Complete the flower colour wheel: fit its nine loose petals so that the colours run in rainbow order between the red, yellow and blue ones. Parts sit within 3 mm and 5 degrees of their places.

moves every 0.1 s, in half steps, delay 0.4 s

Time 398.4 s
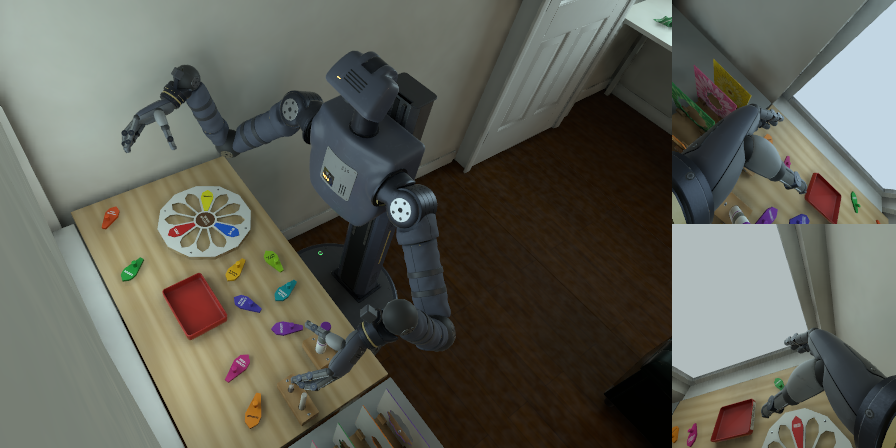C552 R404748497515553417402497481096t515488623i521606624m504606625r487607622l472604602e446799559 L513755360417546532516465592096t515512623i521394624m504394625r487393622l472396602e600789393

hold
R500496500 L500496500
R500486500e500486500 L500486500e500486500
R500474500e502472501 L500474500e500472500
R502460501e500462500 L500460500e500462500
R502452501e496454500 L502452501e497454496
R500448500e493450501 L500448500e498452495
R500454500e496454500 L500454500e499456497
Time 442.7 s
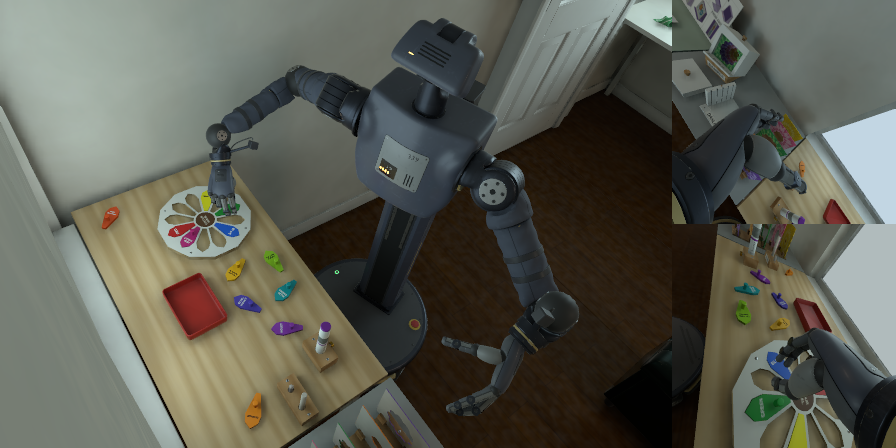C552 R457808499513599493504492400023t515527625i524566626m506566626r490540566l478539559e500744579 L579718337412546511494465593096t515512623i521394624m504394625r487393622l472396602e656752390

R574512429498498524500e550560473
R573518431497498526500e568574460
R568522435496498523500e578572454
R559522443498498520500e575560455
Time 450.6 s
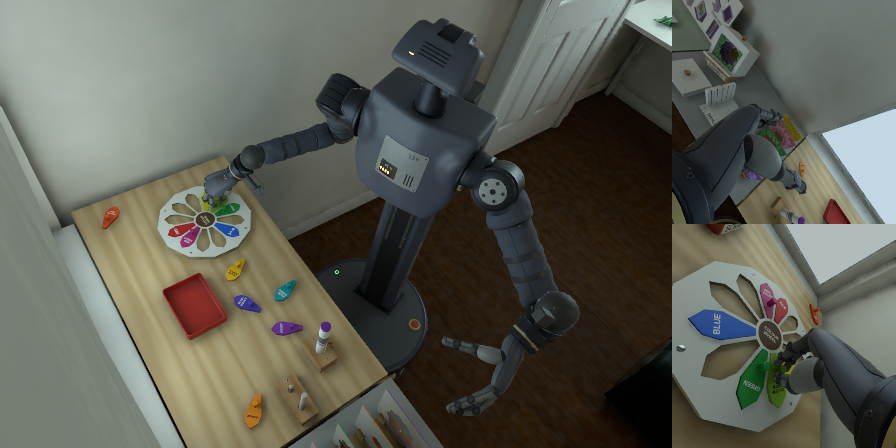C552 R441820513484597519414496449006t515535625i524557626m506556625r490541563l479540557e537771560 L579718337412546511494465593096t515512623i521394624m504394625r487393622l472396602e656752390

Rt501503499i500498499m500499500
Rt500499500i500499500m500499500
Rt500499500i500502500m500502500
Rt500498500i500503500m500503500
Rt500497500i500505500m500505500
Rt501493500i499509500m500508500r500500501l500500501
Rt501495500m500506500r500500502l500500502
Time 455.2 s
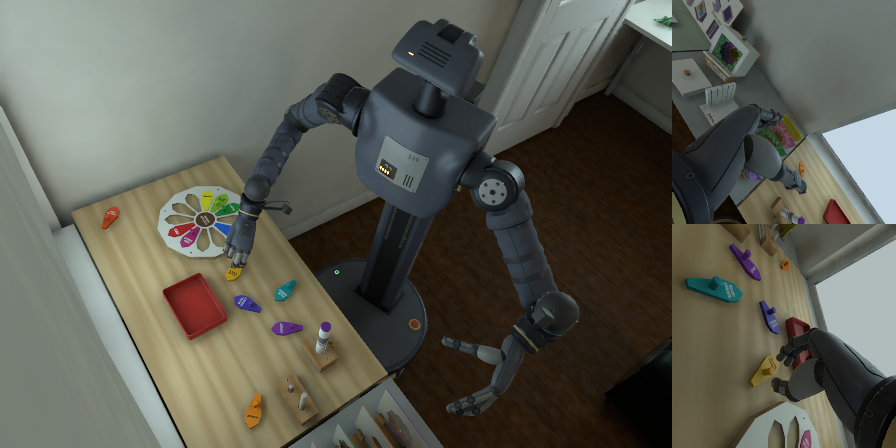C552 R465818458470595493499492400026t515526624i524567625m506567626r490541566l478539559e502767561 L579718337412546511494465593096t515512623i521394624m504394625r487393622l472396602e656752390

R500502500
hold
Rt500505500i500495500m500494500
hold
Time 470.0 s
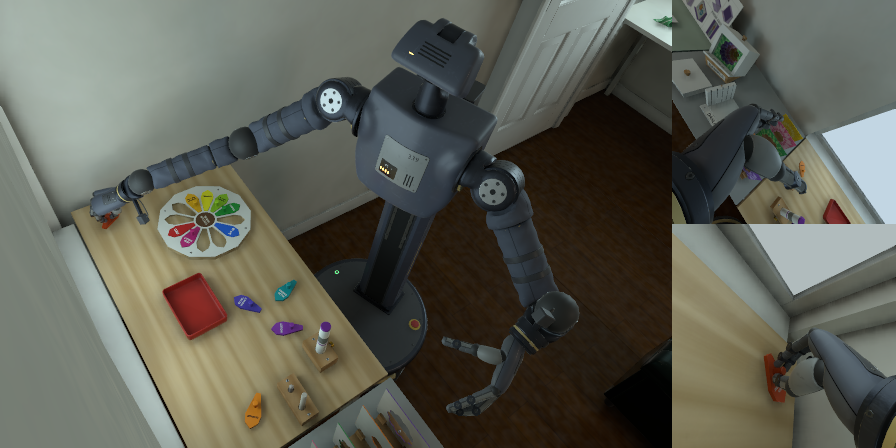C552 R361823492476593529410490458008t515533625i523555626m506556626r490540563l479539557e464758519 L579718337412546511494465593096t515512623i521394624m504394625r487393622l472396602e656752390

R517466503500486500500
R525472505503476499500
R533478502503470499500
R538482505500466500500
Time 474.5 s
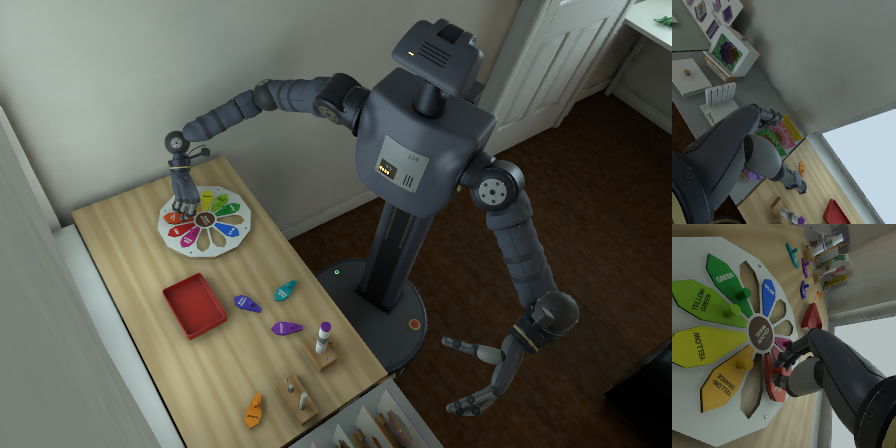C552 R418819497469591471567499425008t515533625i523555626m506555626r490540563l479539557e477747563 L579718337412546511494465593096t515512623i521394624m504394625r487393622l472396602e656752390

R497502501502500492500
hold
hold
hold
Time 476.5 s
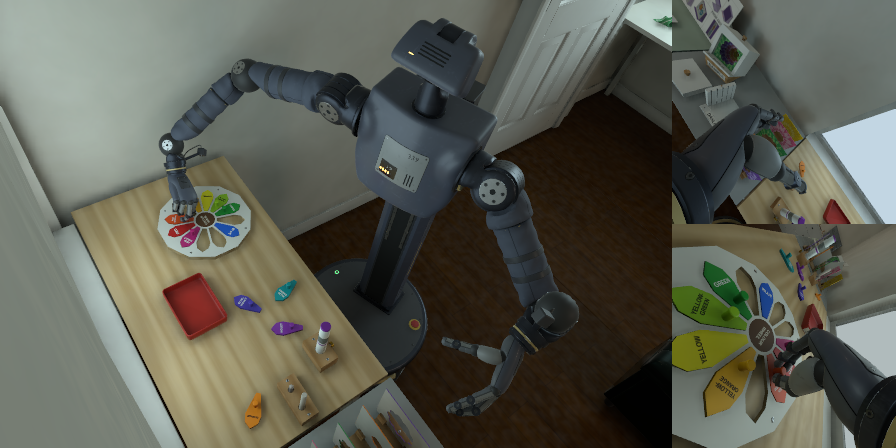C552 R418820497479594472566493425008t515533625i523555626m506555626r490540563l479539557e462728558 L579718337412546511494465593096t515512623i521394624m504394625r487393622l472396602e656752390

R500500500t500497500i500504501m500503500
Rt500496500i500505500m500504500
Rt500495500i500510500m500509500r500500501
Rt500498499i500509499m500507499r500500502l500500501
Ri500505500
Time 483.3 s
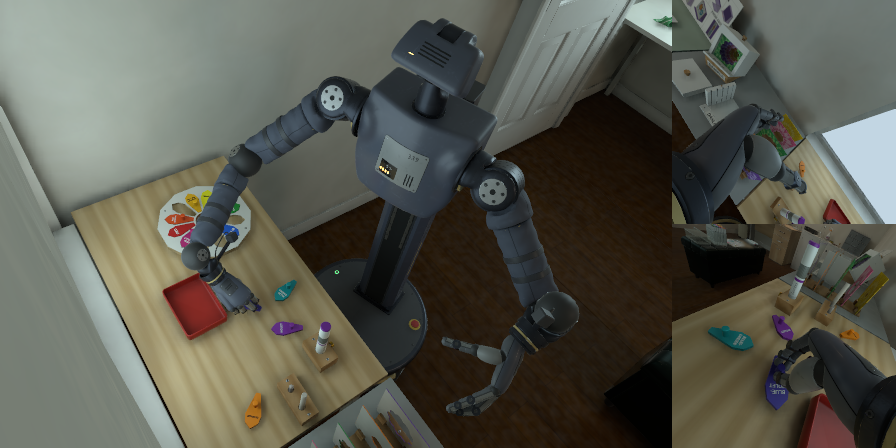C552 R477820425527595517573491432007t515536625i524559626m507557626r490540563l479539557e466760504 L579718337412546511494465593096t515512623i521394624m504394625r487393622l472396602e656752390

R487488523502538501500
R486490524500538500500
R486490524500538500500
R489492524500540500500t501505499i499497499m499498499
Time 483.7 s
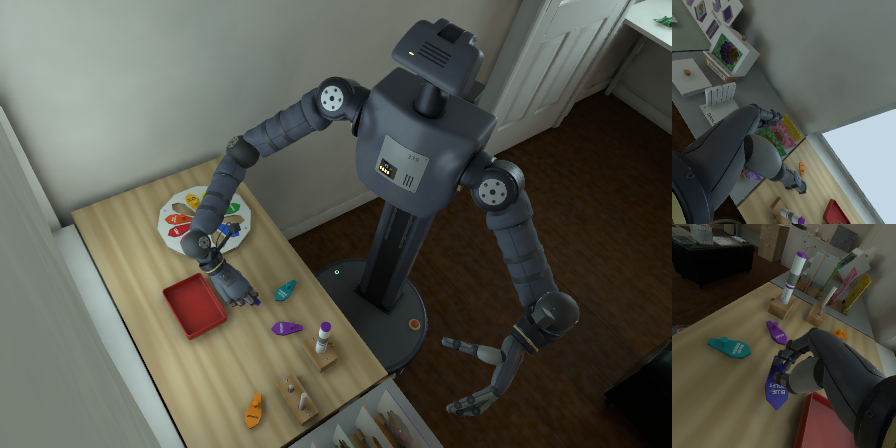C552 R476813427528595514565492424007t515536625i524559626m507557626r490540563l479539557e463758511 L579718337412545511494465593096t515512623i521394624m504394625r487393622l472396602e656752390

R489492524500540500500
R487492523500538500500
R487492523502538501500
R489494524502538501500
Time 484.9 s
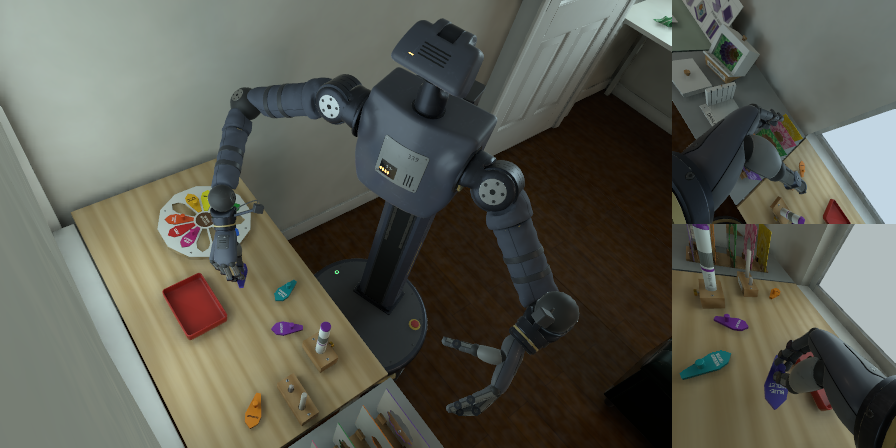C552 R468808441528595490485494401006t515536625i524558626m506557626r490540563l479539557e463743547 L579718337412546511494465593096t515512623i521394624m504394625r487393622l472396602e656752390

R490498522501540498500
R489498524500540500500
R489498524502538501500
R487498523503538499500
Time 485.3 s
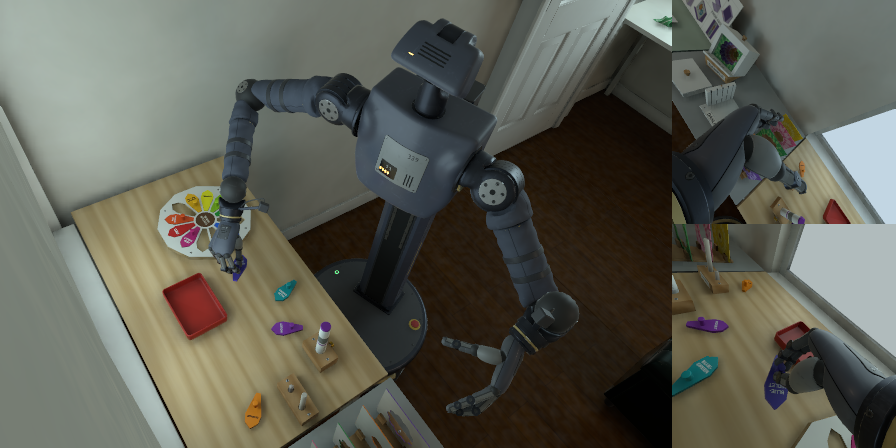C552 R465807446524595483457495410006t515536625i524558626m506557626r490540563l479539557e466742554 L579718337412546511494465593096t515512623i521394624m504394625r487393622l472396602e656752390

R487498523503540499500
R490498522502540501500
R490500522500538500500
R490498522501538498500
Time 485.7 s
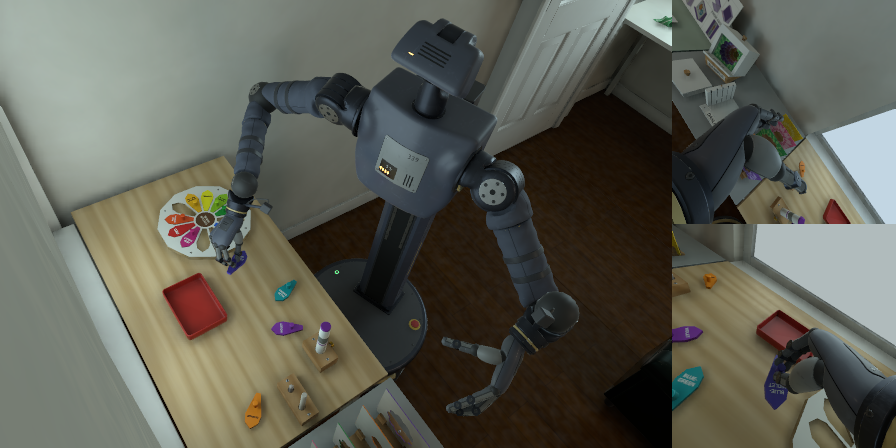C552 R463807450519595477433495426006t515536625i524558626m506557626r490540563l479539557e476749559 L579718337412546511494465593096t515512623i521394624m504394625r487393622l472396602e656752390

R490498522503540499500
R490498522502540501500
R488500521500538500500
R491500520501538498500
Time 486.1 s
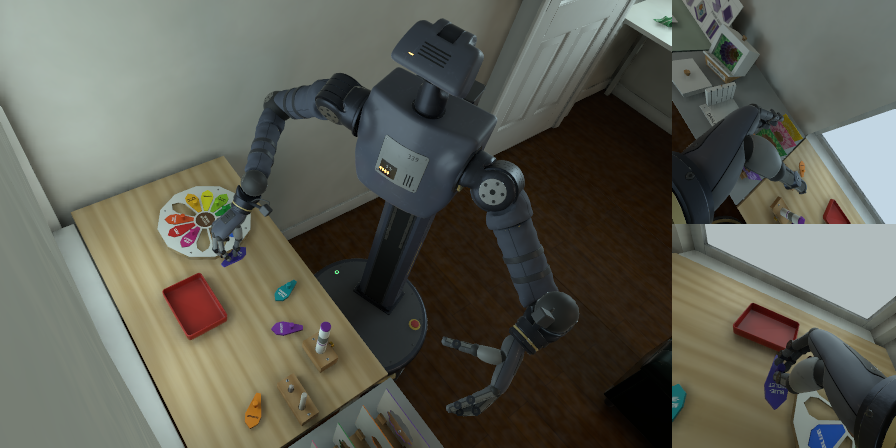C552 R460807456511595473413496452006t515536625i524558626m506557626r490540563l479539557e489759561 L579718337412546511494465593096t515512623i521394624m504394625r487393622l472396602e656752390

R491500520501538498500
R488500521500538500500
R488500521500538500500e528526474
R490500522501540498500e524526472
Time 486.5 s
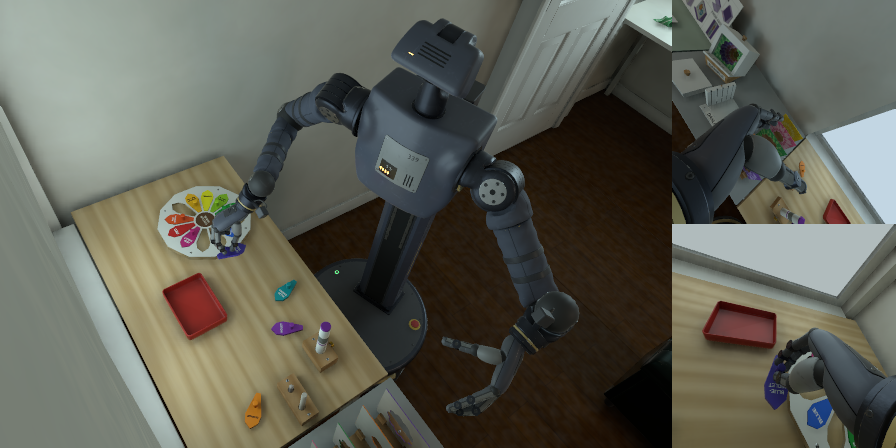C552 R458806460504596471403497475006t515536625i524558626m506557626r490540563l479539557e497765560 L579718337412546511494465593096t515512623i521394624m504394625r487393622l472396602e656752390

R490502522501540498500e525526468
R488502521503538499500e524526465
R489502519503538499500e522524464
R489502519501538498500e519522465
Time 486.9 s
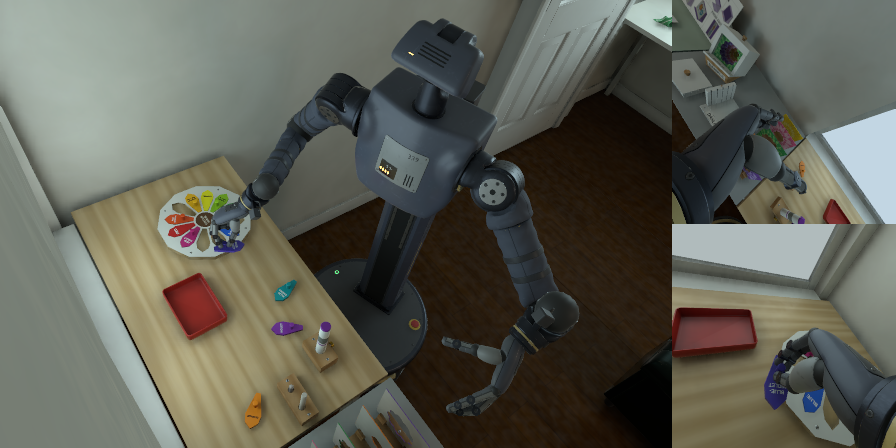C552 R455806465497596471400498504006t515536625i524558626m506557626r490540563l479539557e505772555 L579718337412546511494465593096t515512623i521394624m504394625r487393622l472396602e656752390

R489502519500538500500e518520464
R488502521500540500500e516520463
R490504522501540498500e514518462
R488504521501538498500e511516463
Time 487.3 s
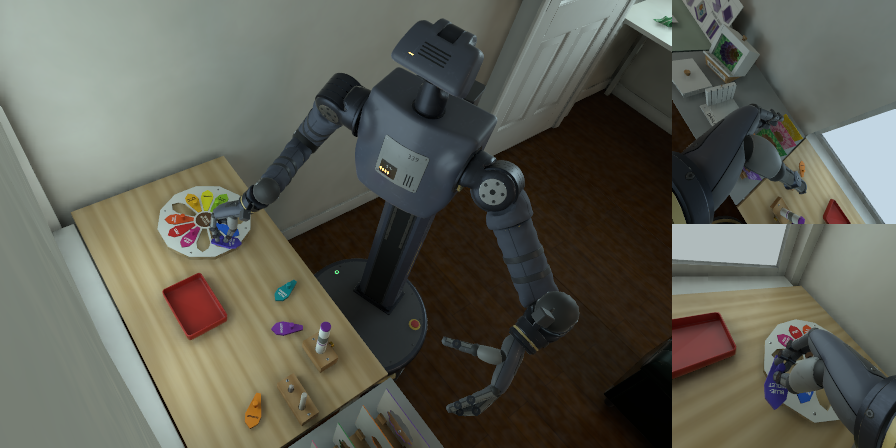C552 R452806469490596474406499533006t515536625i524558626m506557626r490540563l479539557e510777548 L579718337412546511494465593096t515512623i521394624m504394625r487393622l472396602e656752390

R488504521500538500500e510514462
R489504519498540499500e507514463
R489506519498540499500
R488506521501538498500
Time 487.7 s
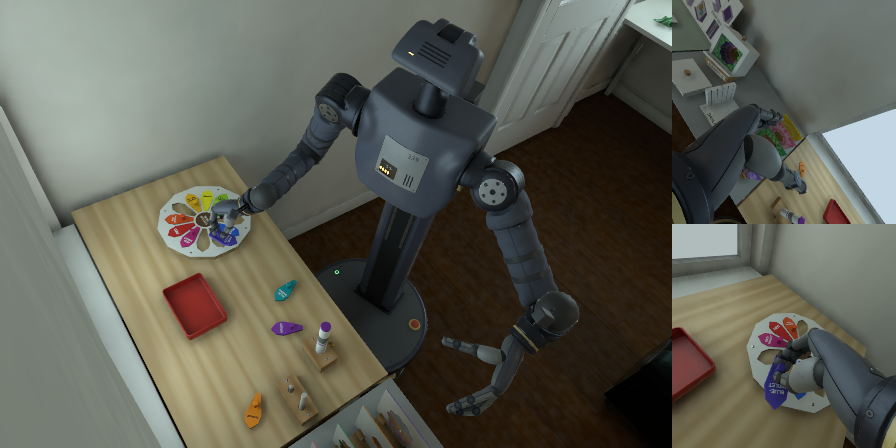C552 R450807474483596477419500559006t515536625i524558626m506557626r490540563l479539557e514781540 L579718337412546511494465593096t515512623i521394624m504394625r487393622l472396602e656752390

R488506521501538498500
R489508519500538500500
R491514516500532500500
R493520512500524500500
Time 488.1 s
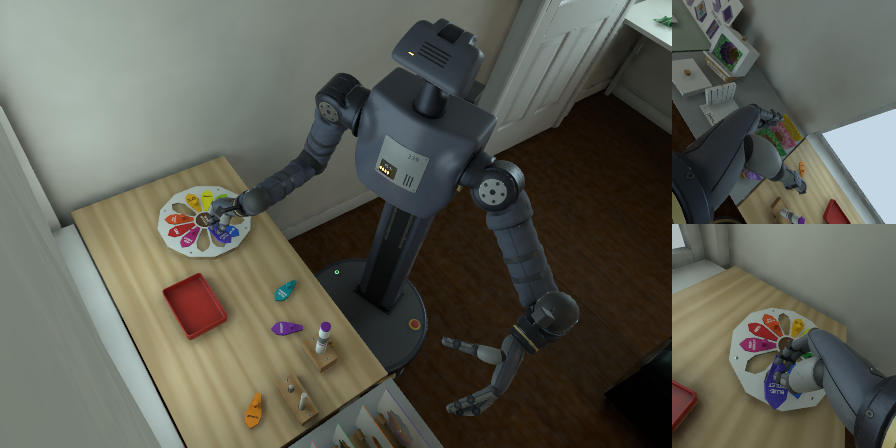C552 R447808478478596482439501580006t515536625i524558626m506557626r490540563l479539557e515784532 L579718337412546511494465593096t515512623i521394624m504394625r487393622l472396602e656752390

R495526509500516500500
R497526505500508500500
R499522502e501500503
R500514500e499500506
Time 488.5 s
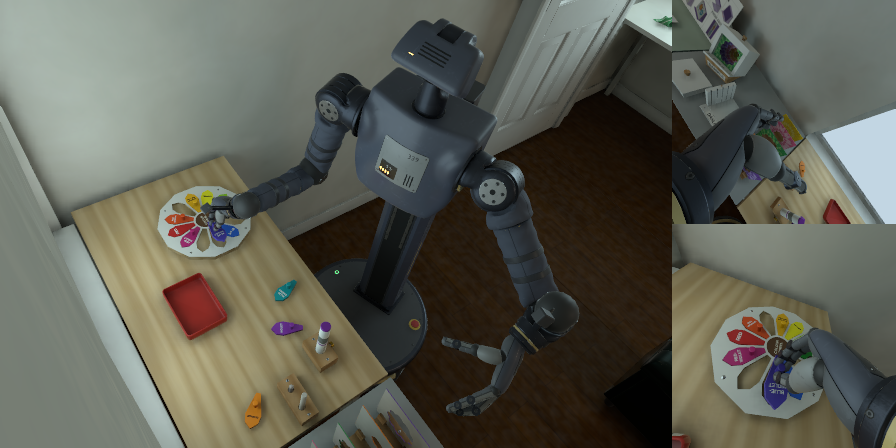C552 R445810483475596489463501593006t515536625i524558626m506557626r490540563l479539557e516786524 L579718337412546511494465593096t515512623i521394624m504394625r487393622l472396602e656752390

R500506500
hold
R500500500
hold
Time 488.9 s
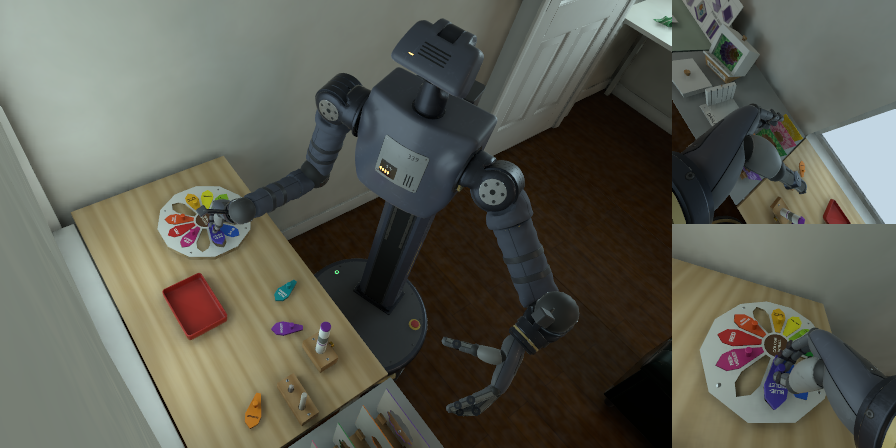C552 R444815484474596491470501595006t515536625i524558626m506557626r490540563l479539557e517786523 L579718337412546511494465593096t515512623i521394624m504394625r487393622l472396602e656752390

hold
R499504502498498495500
R499506502496496491500
R499510502496494491500
R499514502497496494500
R498512503497498496500
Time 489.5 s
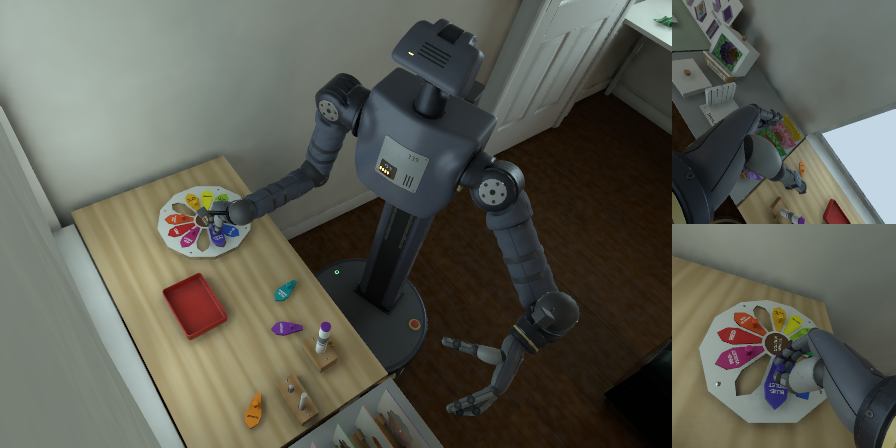C552 R444816484474596491470501595006t515536625i524558626m506557626r490540563l479539557e517786523 L579718337412546511494465593096t515512623i521394624m504394625r487393622l472396602e656752390

R497508505
R498506503505500503500
R501506498511500509500
R502506497513500510500
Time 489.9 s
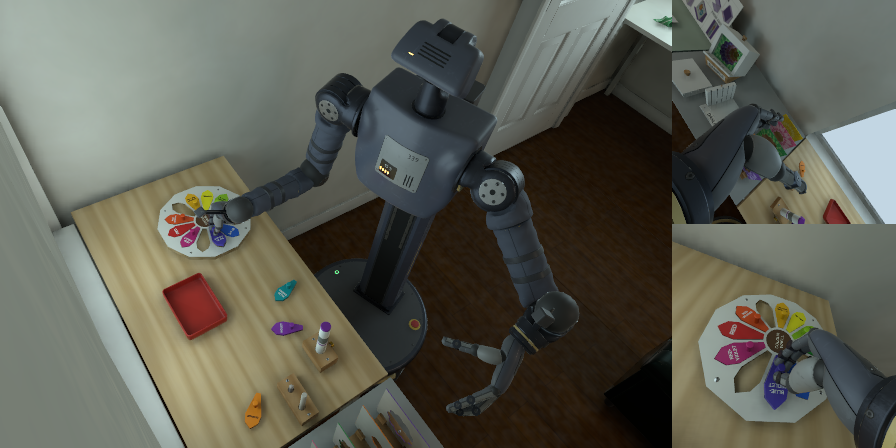C552 R444819484480597487467505594006t515536625i524558626m506557626r490540563l479539557e517786524 L579718337412546511494465593096t515512623i521394624m504394625r487393622l472396602e656752390

R502504497510500508500
hold
R500502500502500501500
hold
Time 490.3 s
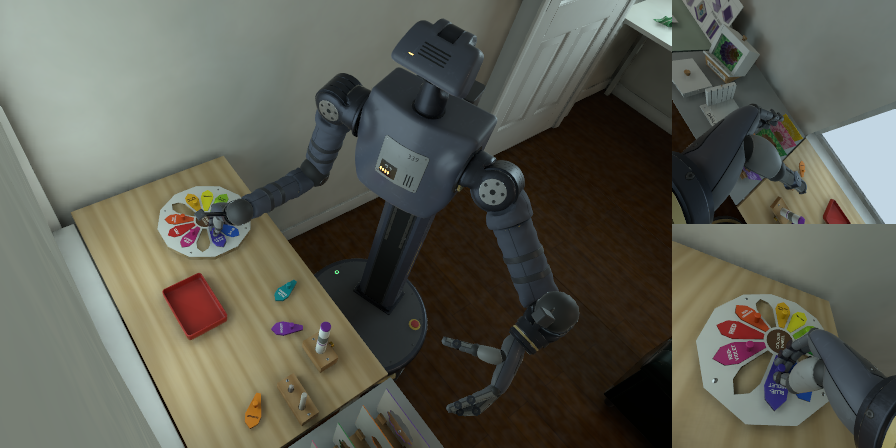C552 R444820485478597490466502594006t515536625i524558626m506557625r490540563l479539557e517786524 L579718337412546511494465593096t515512623i521394624m504394625r487393622l472396602e656752390

hold
Rt500504499i499498500m500499500
Rt500501500i500499500
Rt500499500i500501500m500501500
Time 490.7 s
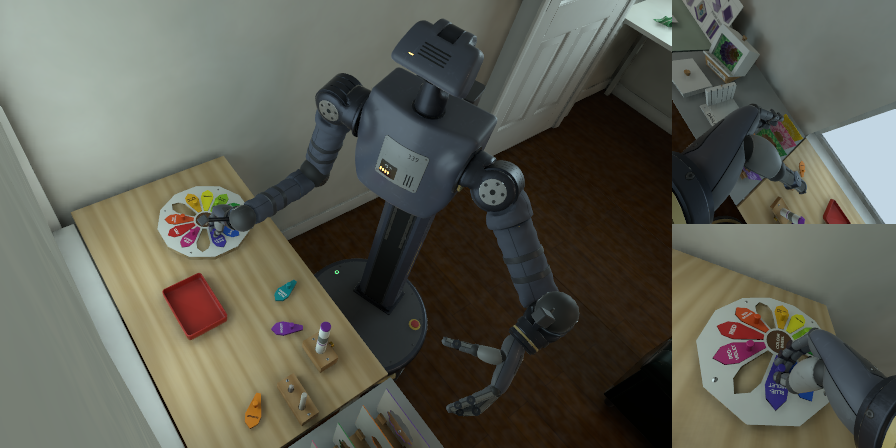C552 R444821484475597495466496594006t515536625i524558626m506557625r490540563l479539557e517786523 L579718337412546511494465593096t515512623i521394624m504394625r487393622l472396602e656752390

Rt500498500i500502500m500503500
Rt500497500i500504500m500504500
Rt500496500i500505500m500505500
Rt500493499i500505499m500507500r500500501l500500501
Rt500495499m500505500r500500502l500500502
Ri500502500
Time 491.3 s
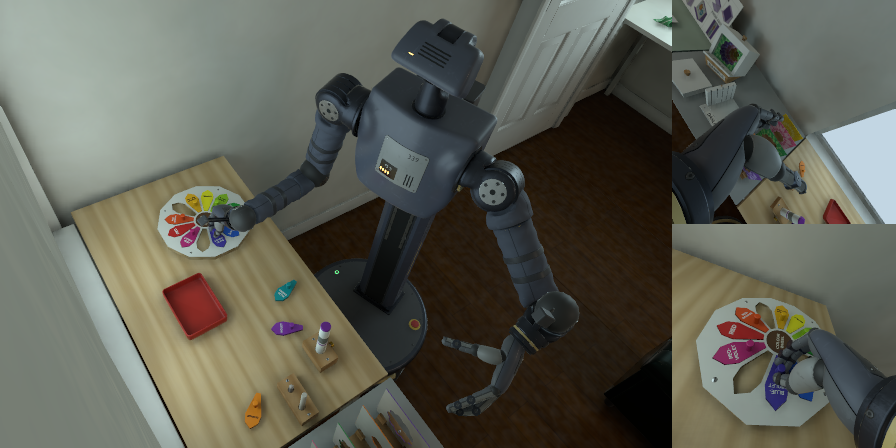C552 R444821484475597495466496594010t515534625i524560626m506558625r490540563l479539557e517786523 L579718337412546511494465593096t515512623i521394624m504394625r487393622l472396602e656752390

Rr500500502
Rl501500501
R500494500
R500488500
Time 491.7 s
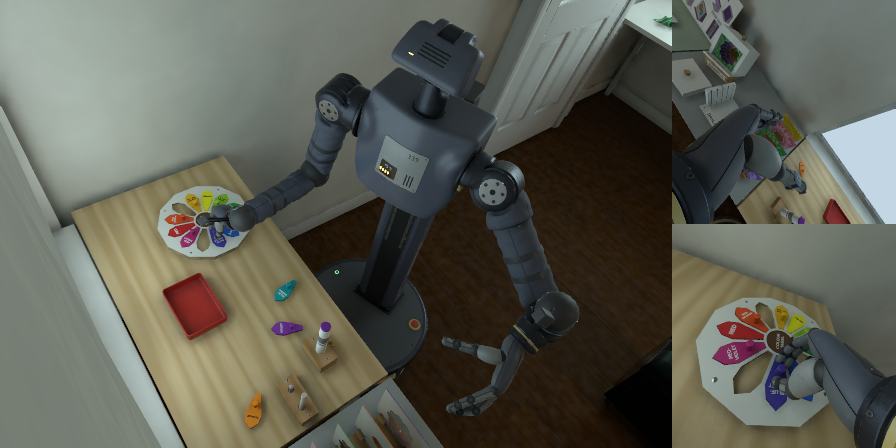C552 R444821484475597495466496594023t515528624i524566626m506565625r490540565l478539559e517786523 L579718337412546511494465593096t515512623i521394624m504394625r487393622l472396602e656752390

R500476500t500501500
R501468498
R504462489500494500500e486498501
R509464475500488500500t500499500
R515470456500478500500t500499500
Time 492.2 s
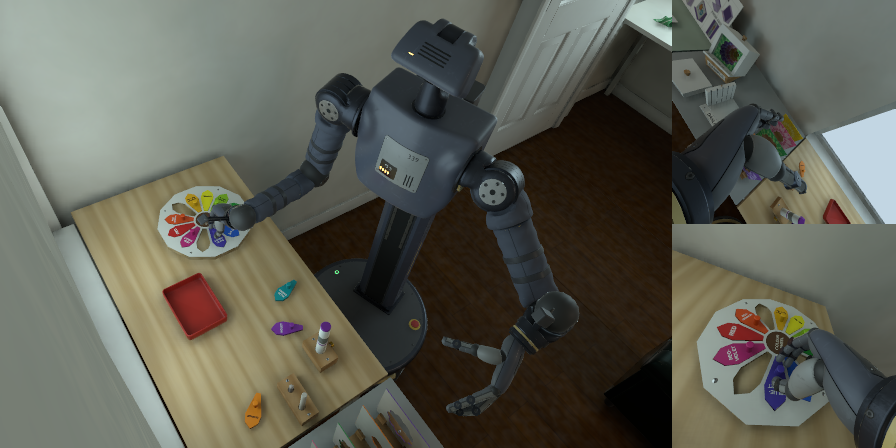C552 R444819484475597495466496594023t515528624i524566626m506565625r490540566l479539559e517786523 L579718337412546511494465593096t515512623i521394624m504394625r487393622l472396602e656752390

R522476439501472503500
R526482425501466503500
R527486419499462502500i500501500m500501500
R529490418499460502500e489498487
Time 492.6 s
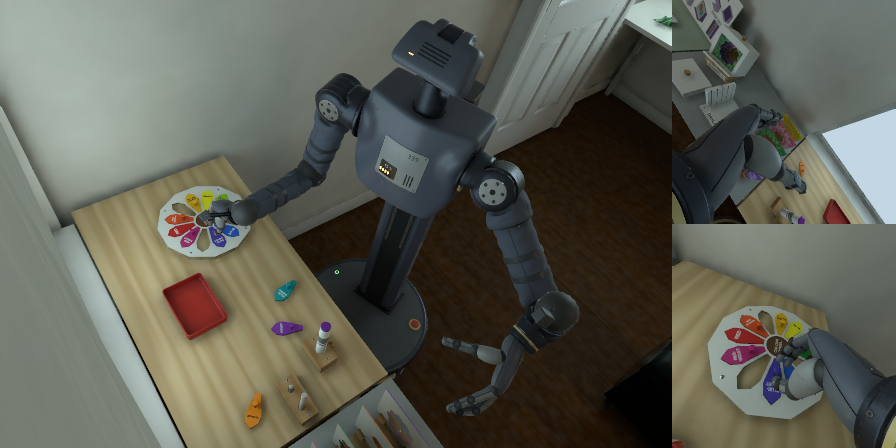C552 R446811481475597493461496592022t515528624i524566626m506565625r490540566l479539559e515786523 L579718337412546511494465593096t515512623i521394624m504394625r487393622l472396602e656752390

R529494418499460502500e487498486
R528496417499462502500e489498483
R528496417496462503500t500499500e491500479
R528496417496460503500e489500478
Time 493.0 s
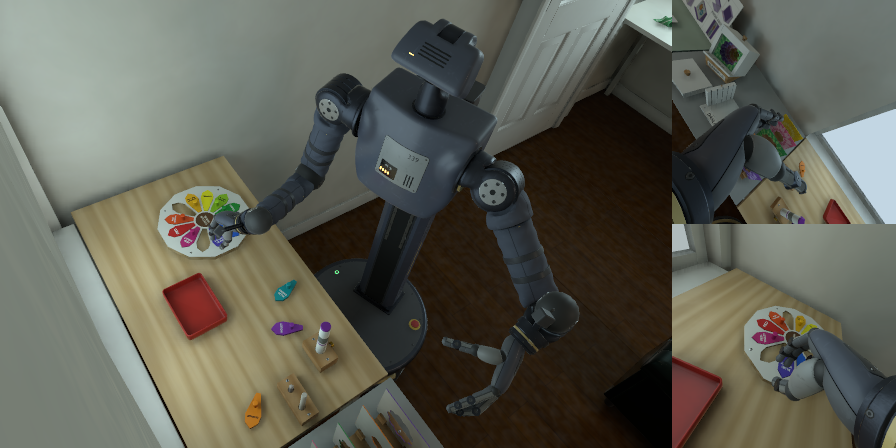C552 R451808464476596487438495579023t515528624i524566626m506566625r490540566l479539559e514786520 L579718337412546511494465593096t515512623i521394624m504394625r487393622l472396602e656752390

R528498417499460502500m500501500e488500477
R528498417499460502500e487496474
R528500417497460501500e489496475
R528502417497462501500e482496474
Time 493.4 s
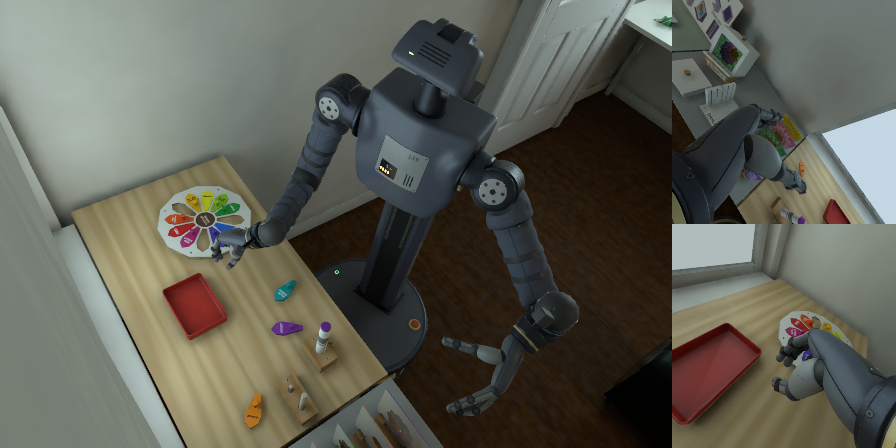C552 R457807446479596480419494558024t515527624i524567626m506566625r490540566l479539559e511786516 L579718337412546511494465593096t515512623i521394624m504394625r487393622l472396602e656752390

R528502417497462501500i500501500e472492473
R528502417497460501500e473490474
R527502419497460501500e480492470
R528504417497460501500e479490468
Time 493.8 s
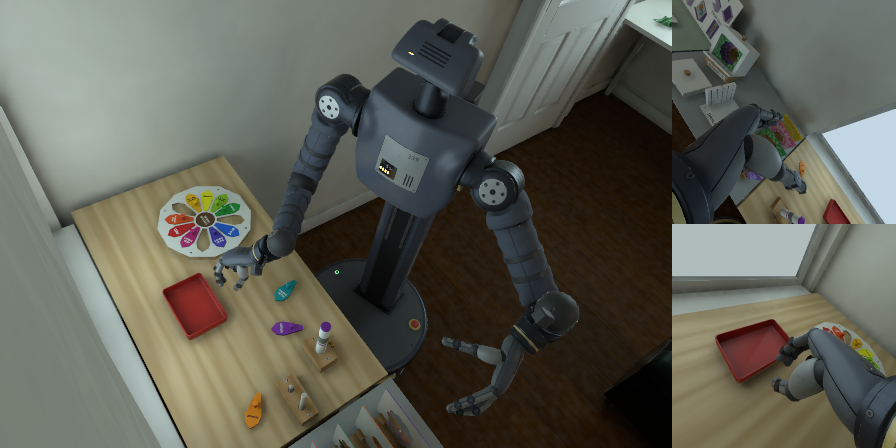C552 R463806428485595474405493531025t515527624i524567626m506567625r490540566l479539559e508785510 L579718337412546511494465593096t515512623i521394624m504394625r487393622l472396602e656752390

R528504417496462500500e466484467
R528506417496462500500e459480466
R525508418497460501500e469482462
R526508416497460501500e482484458
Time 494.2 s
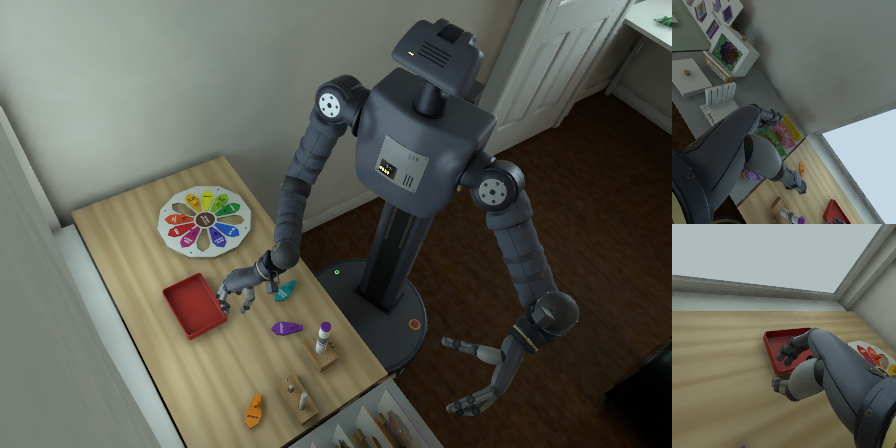C552 R470807409492595469400493503025t515527624i524567626m506567625r490540566l479539559e503784503 L579718337412546511494465593096t515512623i521394624m504394625r487393622l472396602e656752390

R527508414496462500500e486482456
R529510415497462498500
R526512416497460498500
R526514416496460500500
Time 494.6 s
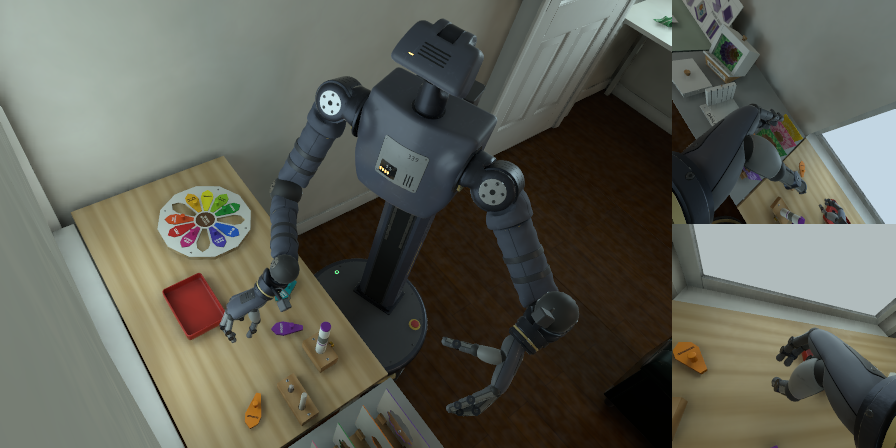C552 R476809391501594467404492474025t515527624i524567626m506567625r490540566l479539559e496780495 L579718337412546511494465593096t515512623i521394624m504394625r487393622l472396602e656752390

R526514416496462500500
R524514424498466499500
R522514436498470499500
R516510454498478499500
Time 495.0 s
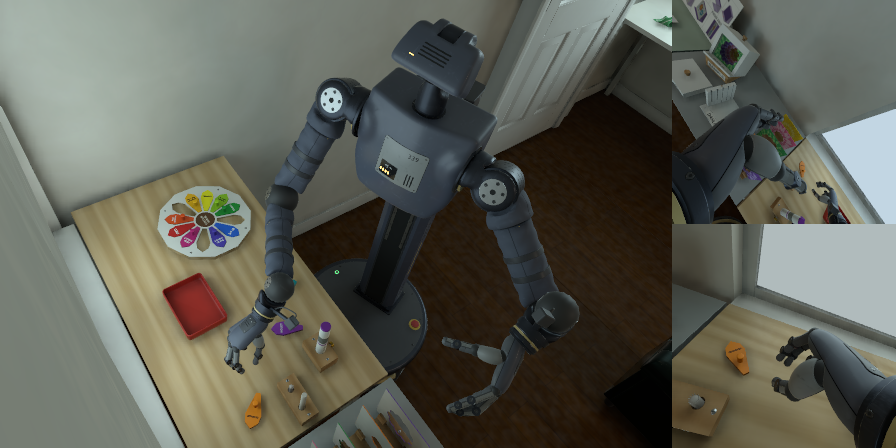C552 R482811373511594466415491448025t515527624i524567626m506567625r490540566l479539559e494776485 L579718337412546511494465593096t515512623i521394624m504394625r487393622l472396602e656752390

R509506471498486499500
R503502486
hold
hold
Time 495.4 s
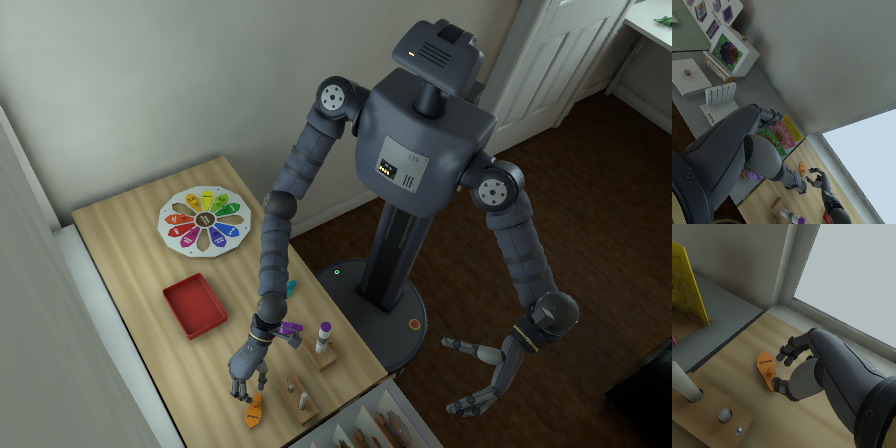C552 R487814358519593469430491429025t515527624i524567626m506567625r490540566l479539559e493769473 L579718337412546511494465593096t515512623i521394624m504394625r487393622l472396602e656752390

hold
R499508502
R499516502
R499522502
R499524502
R499524502
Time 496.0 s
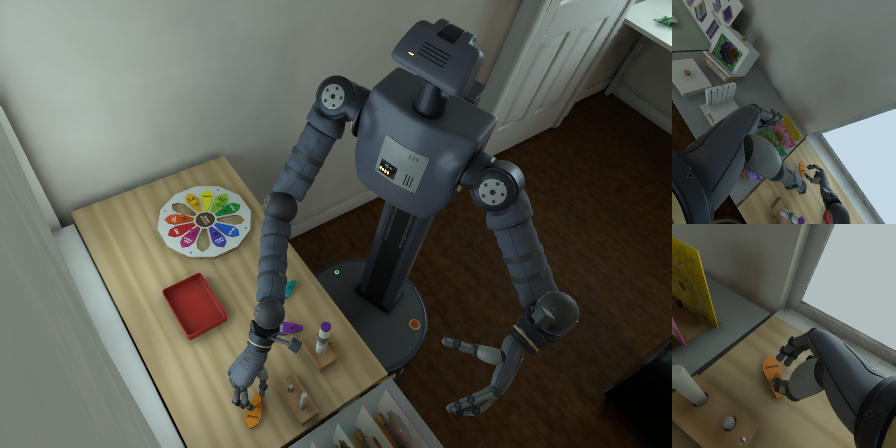C552 R488815355521593469433490426025t515527624i524567626m506567625r490540566l479539559e493767469 L579718337412546511494465593096t515512623i521394624m504394625r487393622l472396602e656752390

R500522500498500499500
R500516500
R499512502
hold
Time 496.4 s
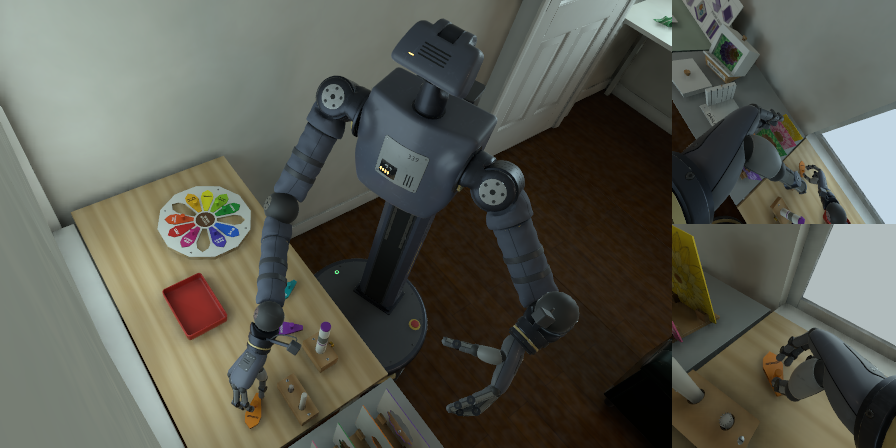C552 R488819355520593469433491426025t515527624i524567626m506567625r490540566l479539559e494768469 L579718337412546511494465593096t515512623i521394624m504394625r487393622l472396602e656752390

hold
Rt500504500i500495500m500496500
Rt500505500i500494500m500495500
Ri500494500m500495500
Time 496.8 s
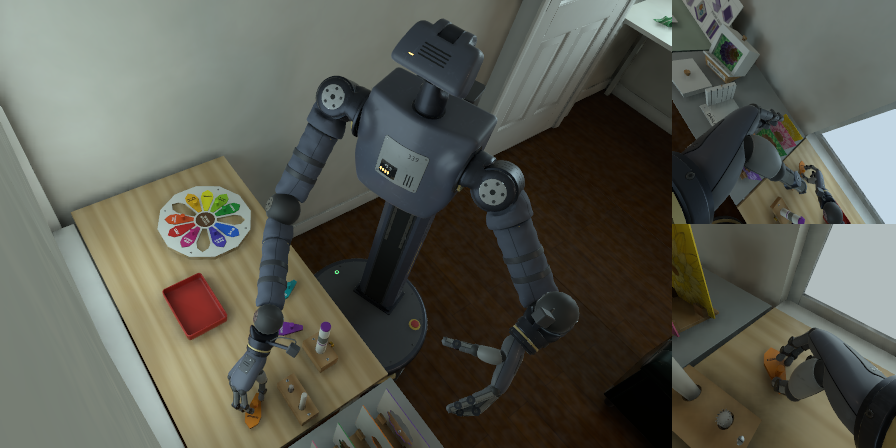C552 R487823355521593469433490427025t515527624i524567626m506567625r490540566l479539559e496768469 L579718337412546511494465593096t515512623i521394624m504394625r487393622l472396602e656752390

R500500500t500504500i500494500m500495500
Rt500504500i500494500m500495500
Rt500504500i500494500m500495500
Rt500502500i500493499m500494499
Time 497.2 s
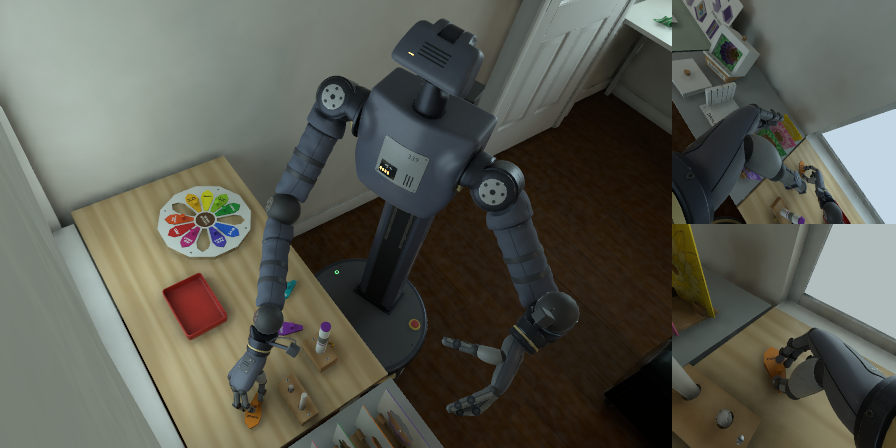C552 R487823355521593469433490427018t515530624i524563626m506564626r490540566l479539559e496768469 L579718337412546511494465593096t515512623i521394624m504394625r487393622l472396602e656752390

Rt500499500i499498499m500494500
Rm500495500
Rm500495500
Rt501506498i499496499m500500499
